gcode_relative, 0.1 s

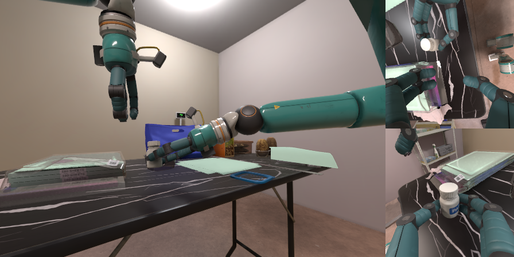R 522 -194 74, 52 77 -37, 78 -61 -16, 29, tips 0 -23 145, 12 23 146, -12 23 146. L 485 -116 153, 13 -12 -98, -93 33 -16, 46, tips 0 32 130, 12 -31 131, -12 -31 131. Camera 158 -50 127, 83 -56 4, -56 -83 0

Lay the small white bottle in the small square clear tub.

T1 G91 G1 X9.3 Y-5.0 Z1.7 A-0.8 B3.2 C-3.4 S13.8
T2 G91 G1 X-1.8 Y13.0 Z4.7 A-2.0 B-1.3 C3.1 S45.8
